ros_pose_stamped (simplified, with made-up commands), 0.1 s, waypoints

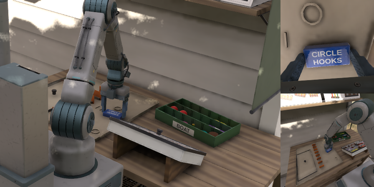R 505 183 27, 0 0 -100, 19 -98 0, 83. Base. Camera -867 -868 895, 76 51 -41, 58 -81 7
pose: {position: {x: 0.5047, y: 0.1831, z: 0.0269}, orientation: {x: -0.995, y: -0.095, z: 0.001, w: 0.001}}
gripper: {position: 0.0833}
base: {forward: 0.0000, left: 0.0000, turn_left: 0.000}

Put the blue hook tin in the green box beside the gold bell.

pose: {position: {x: 0.5047, y: 0.1832, z: 0.0333}, orientation: {x: -0.996, y: -0.094, z: 0.003, w: -0.001}}
gripper: {position: 0.0790}
